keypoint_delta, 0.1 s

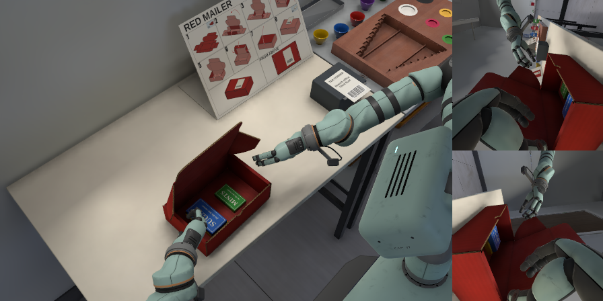R 82 992 714, -62 72 30, -71 -37 -60, 29, tips 13 18 104, 18 60 105, 4 60 105. L -101 993 525, -32 72 61, -57 37 -74, 30, tips 12 -18 104, 17 -61 105, 3 -61 105. Base. Camera 1116, -1 80 60, 100 1 0

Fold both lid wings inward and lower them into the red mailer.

R496482514518515489514519478t500500500i501501500m500500500 L485481503513517483524521488t500500500i500500500m500500500 B500500500
